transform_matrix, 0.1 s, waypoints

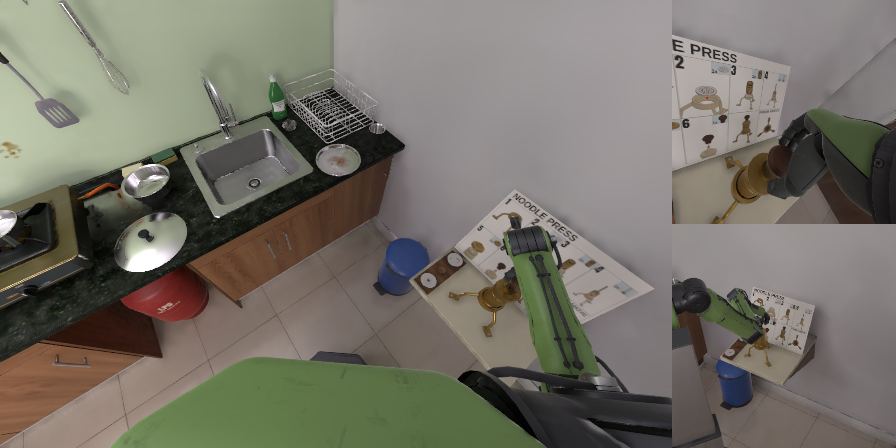R 387 -485 254, 1 0 -100, -25 -97 0, 53, tips 15 12 125, 24 80 126, 6 81 125, -11 42 58. Base. Camera 119 5 919, 53 4 -84, 7 -100 0
matrix: 0.969 -0.246 0.006 0.387 -0.246 -0.969 0.001 -0.485 0.005 -0.003 -1.000 0.254; gripper: 0.053; thumb: 0.015 0.012 0.125; index: 0.024 0.080 0.126; middle: 0.006 0.081 0.125; ring: -0.011 0.042 0.058
base: 0.000 0.000 0.000

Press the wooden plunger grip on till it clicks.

matrix: 0.969 -0.247 0.004 0.387 -0.247 -0.969 -0.008 -0.486 0.006 0.006 -1.000 0.255; gripper: 0.055; index: 0.024 0.082 0.126; middle: 0.006 0.082 0.125; ring: -0.010 0.040 0.065
